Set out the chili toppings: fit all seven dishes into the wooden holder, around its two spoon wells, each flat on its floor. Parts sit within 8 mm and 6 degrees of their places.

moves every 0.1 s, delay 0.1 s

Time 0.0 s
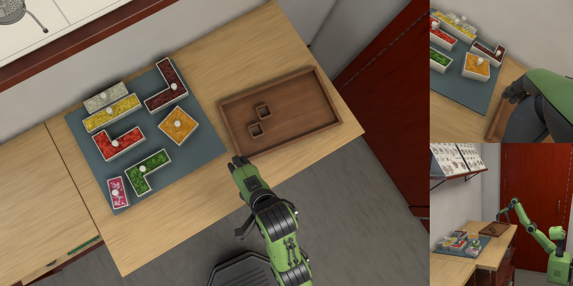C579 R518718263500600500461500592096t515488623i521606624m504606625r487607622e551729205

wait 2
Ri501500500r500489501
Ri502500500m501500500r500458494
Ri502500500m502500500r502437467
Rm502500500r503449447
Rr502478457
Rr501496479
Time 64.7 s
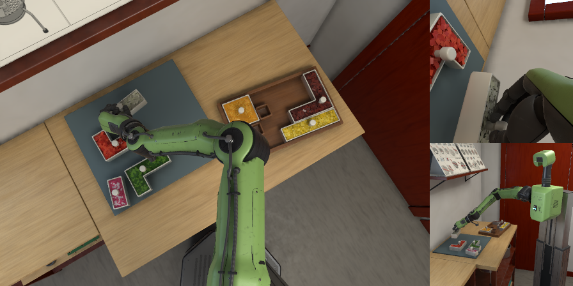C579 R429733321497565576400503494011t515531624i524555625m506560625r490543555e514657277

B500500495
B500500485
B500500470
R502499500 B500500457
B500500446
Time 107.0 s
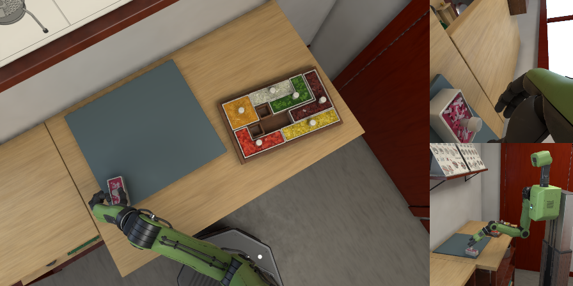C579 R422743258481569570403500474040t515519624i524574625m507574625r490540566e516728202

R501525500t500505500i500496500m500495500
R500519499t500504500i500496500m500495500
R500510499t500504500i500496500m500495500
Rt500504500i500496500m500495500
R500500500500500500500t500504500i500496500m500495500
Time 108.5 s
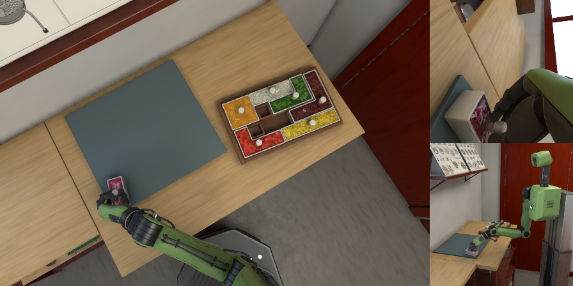C579 R422753258481569570403500474016t515527625i524556626m507561625r490540566e518729201

hold
Rt501509498i499494499m500496499r500500497
Rt501510498i498493498m500495498r500500497
Rt501511497i498492497m500494497
Rt501512497m500494498r500500497
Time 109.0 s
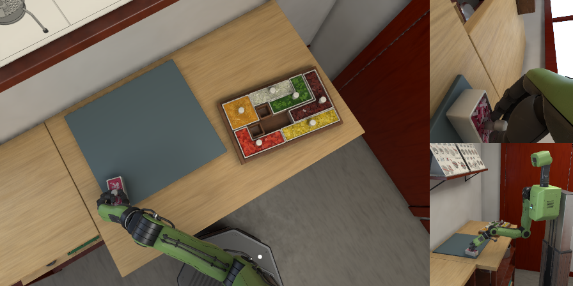C579 R422753258481569570403500474013t515531624i524557626m506560625r490540562e518729201

R500499501i499493498r500501497
hold
Rr500501497
hold
hold
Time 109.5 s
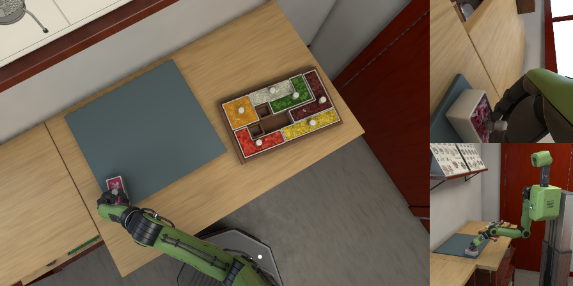C579 R422753258481569570403500474012t515531624i524556626m507560625r490542557e518729201

R502487502500500499500r500501499
R504472505500501498500
R509460512500503498500t501513496i498493497r500501499
R515455520500506499500
R525460531500510499500t501515496i498492497m499494497
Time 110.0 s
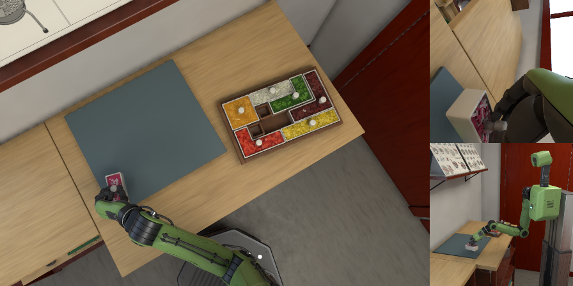C579 R425741261485569570403502477012t515531624i524556625m507560625r490543556e517728205

R534471539500514499500t501516495m499493497
R540478544500516499500t501517495i498491497
R543482545500518499500m500493497
R544485544500519499500
R545487543500520499500
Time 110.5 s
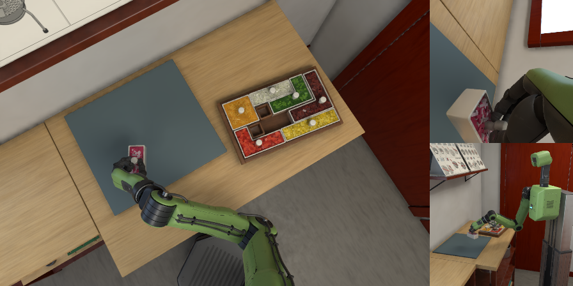C579 R447727284508570571400504508012t515531624i524556626m506559625r490543556e531720233

R546490541500521499500
R548492540500523500500
R550495539500525500500
R552498537500526500500
R552502532500527499500
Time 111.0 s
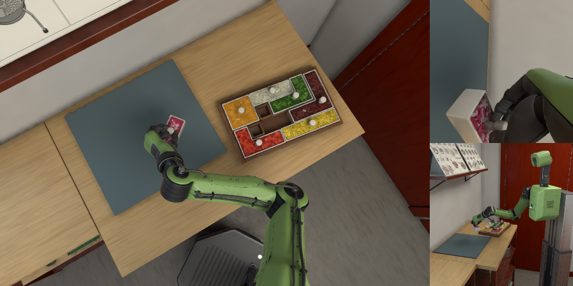C579 R471724302534570563410504544012t515531624i524556626m506559625r490543556e545706249

R552506529500529499500
R552509525501529500500
R552510521502529499500
R553511518502528498500
R553511516503528497500
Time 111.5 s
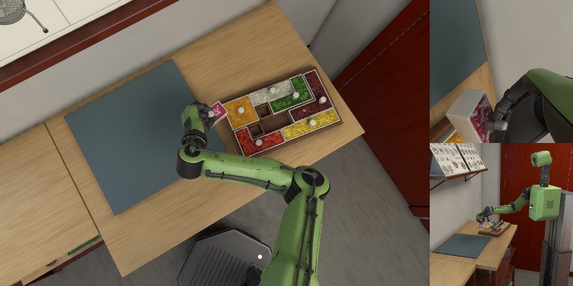C579 R500728315561569538444504583012t515531624i524556626m506559625r490543556e555693258

R549508513504524496500
R540505510504518496500
R523502505503510497500
R509500501
hold
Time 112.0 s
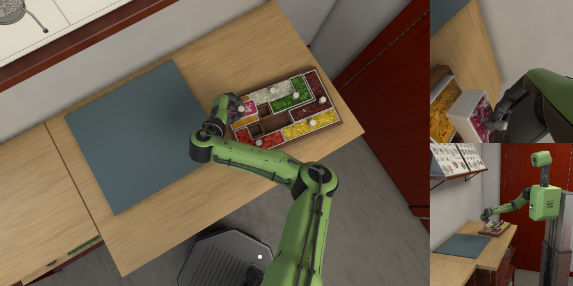C579 R520732320574564520474501597012t515531624i524556626m506559625r490543556e558688259

hold
hold
hold
B500500496
B500500482
B500500463
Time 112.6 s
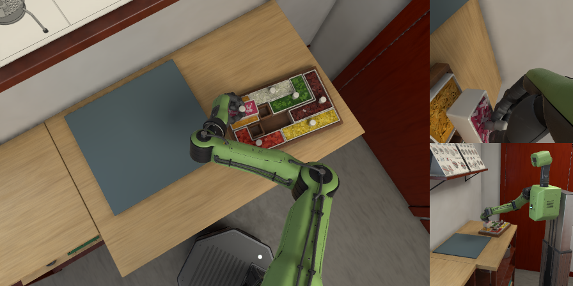C579 R523732320575564519475501597012t515531624i524556626m506559625r490543556e560688259

R502500499 B500500448
B500500444
B500500451
B500500467
B500500486
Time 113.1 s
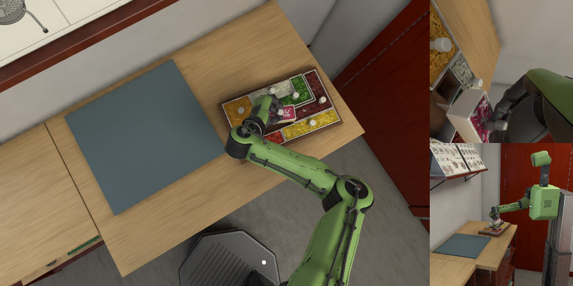C579 R551732317577564506492500600012t515531624i524556626m506559625r490543556e576688251

R497499500
hold
R499499500t500516495i498491496
hold
hold
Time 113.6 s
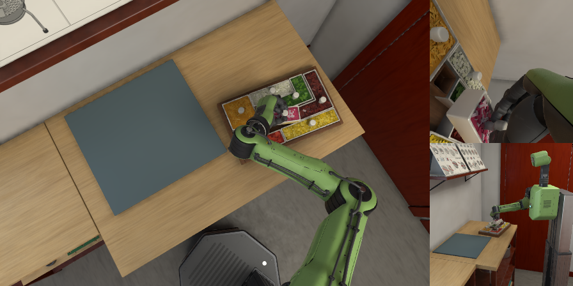C579 R552732316577564505493501600012t515531624i523556625m506559625r490543556e579688250

R493502498500494501500
R489506498500488502500
R494514498499486502500
R501520498499486501500
R505521498498488501500
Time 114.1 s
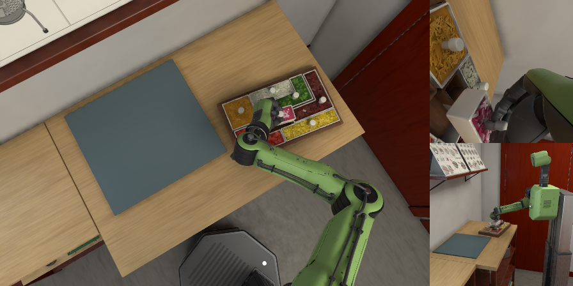C579 R550736316574565517477501597012t514531624i523556625m506559625r490543556e582686248

R504518498498491502500
R502511499
hold
hold
hold
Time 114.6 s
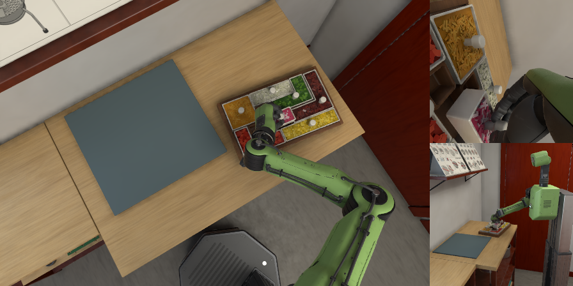C579 R551742316571567523467502594012t514531624i523556625m506559625r490543556e586683247

R500501500499501500500
R500503500
R500506501498501501500
R501510501
R501513501498500502500
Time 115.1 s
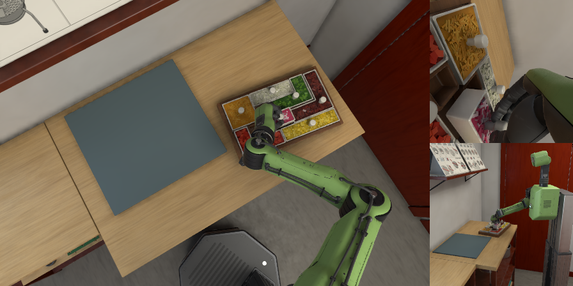C579 R551744316571568521468504595012t514531624i523556625m506559625r490543556e585685246

R501513501498500502500
R500512500498500502500
R500510500498500501500
R500508500
R499506500499500501500
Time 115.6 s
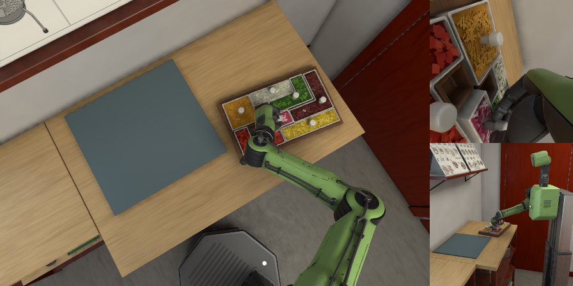C579 R552751317569570518468507594012t514531624i523556625m506559625r490543556e584689244

R499504499
R499503498499500501500
R499502499
hold
hold
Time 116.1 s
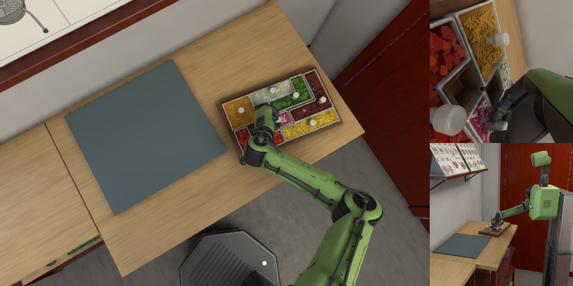C579 R552753316568571518468507594011t514531624i523556625m506559625r490543556e583691243

R500500499
Rt501513497i499493498m500495498
Rt500504499i500498499m500498499
Rt500499500i500501500m500501500
R500499500500500500500t500498500i500502500m500502500
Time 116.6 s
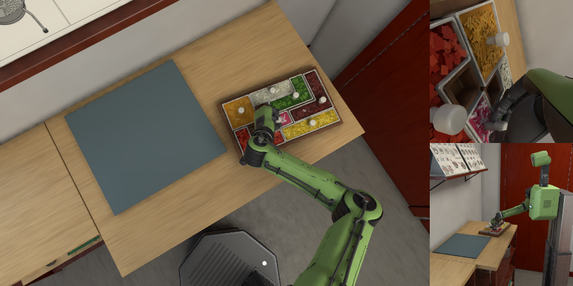C579 R552753316568571518468507594013t515530625i524556625m506559625r490543556e583691243

R500498500t500497500i500503500m500504500
Rt500496500i500504500m500504500
R499496499500501499500t500490499i501516499m500512500r500498504
R498483499502507498500t500483500i499523500m500519501r500499505
R495468497504513497500i499520500r500500506
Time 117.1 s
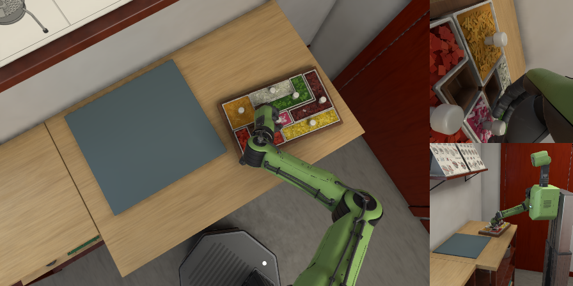C579 R552751316569570517470507595032t514522624i524568625m506569625r490542558e583691243

R488456492504517498500t500492500i499510500m500510500r500499506
R484452485504518499500
R486458484503515499500r500499503
R491467487502511499500r500500502
R496481492
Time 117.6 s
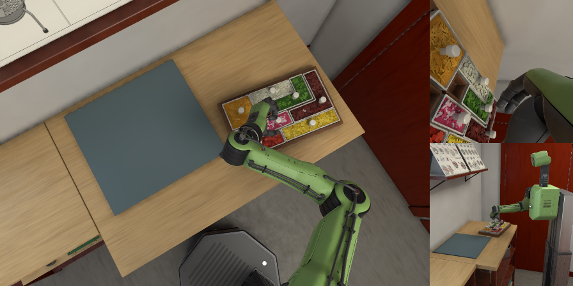C579 R545730310573569502496501600057t514511624i523583625m506583625r490541565e577691248

R499493497500502500500t501500500
hold
hold
hold
hold
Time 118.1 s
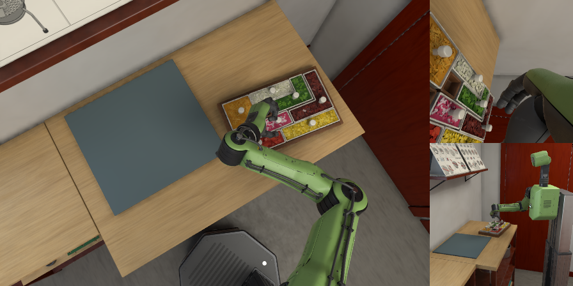C579 R545727309573568500500500600057t515511624i523583625m506583625r490541566e575691250

R501500500
hold
R501500500500500500500
hold
hold
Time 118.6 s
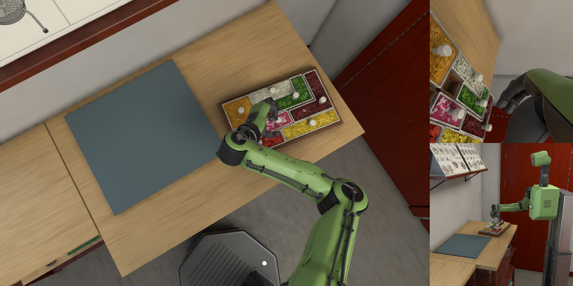C579 R545727309573568500500500600057t515511624i523583625m506583625r490541566e575691250

done
